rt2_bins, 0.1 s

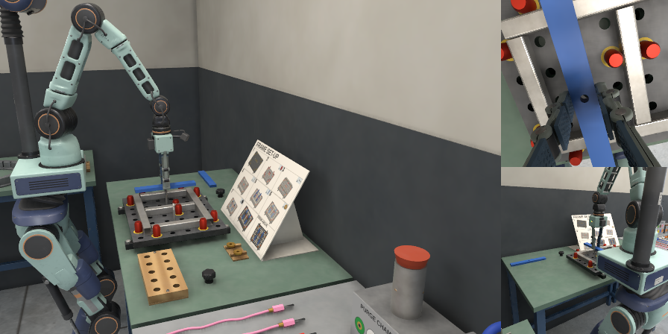R 372 -69 929, 1 0 -100, 1 -100 0, 30. Base. Camera 144 -1626 1454, 32 90 -29, 94 -34 -1

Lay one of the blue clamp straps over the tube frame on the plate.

0 128 128 125 128 128 128 255 128 128 128
